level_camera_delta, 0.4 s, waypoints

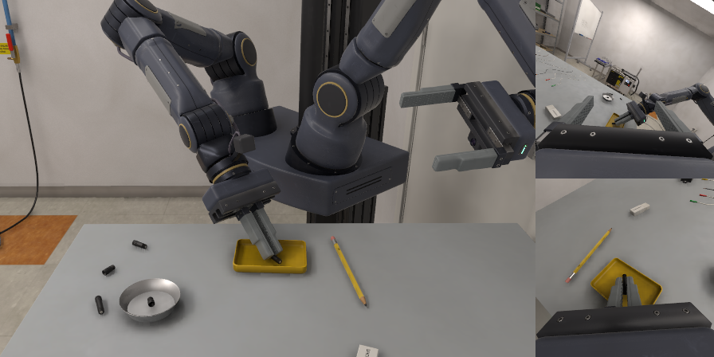R 4 427 660, 47 67 -57, -78 0 -63, 7. L 205 221 625, -99 7 -16, -17 -39 90, 110. Camera 447, 0 42 91, 100 0 0

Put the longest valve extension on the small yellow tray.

R500500500500500500520 L500500500500500500500
